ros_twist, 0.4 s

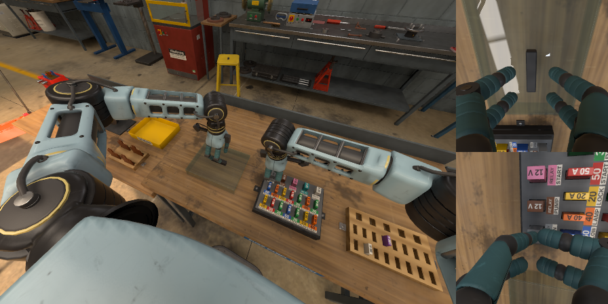R 467 17 91, 22 -16 -96, -97 -8 -21, 0, tips 1 1 132, 19 13 106, -19 12 106, -19 -12 105. L 425 245 99, 0 0 -100, 100 6 0, 38, tips 19 27 131, 19 -27 131, -19 -27 131, -19 27 131. Base. Camera 120 38 586, 54 29 -79, 47 -88 0

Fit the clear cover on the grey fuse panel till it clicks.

right_twist: {linear: {x: -0.040, y: -0.148, z: 0.031}, angular: {x: 0.55, y: 0.21, z: 0.03}}
right_gripper: {position: 0.000}
right_thumb: {thumb_x: 0.000, thumb_y: 0.000, thumb_z: 0.000}
right_index: {index_x: 0.000, index_y: 0.000, index_z: 0.000}
right_middle: {middle_x: 0.000, middle_y: 0.000, middle_z: 0.000}
right_ring: {ring_x: 0.000, ring_y: 0.000, ring_z: 0.000}
left_twist: {linear: {x: 0.000, y: 0.005, z: -0.072}, angular: {x: 0.00, y: -0.01, z: -0.02}}
left_gripper: {position: 0.038}
left_thumb: {thumb_x: 0.000, thumb_y: 0.000, thumb_z: 0.000}
left_index: {index_x: 0.000, index_y: 0.000, index_z: 0.000}
left_middle: {middle_x: 0.000, middle_y: 0.000, middle_z: 0.000}
left_ring: {ring_x: 0.000, ring_y: 0.000, ring_z: 0.000}
cmd_vel: {linear: {x: 0.000, y: 0.000}, angular: {z: 0.000}}
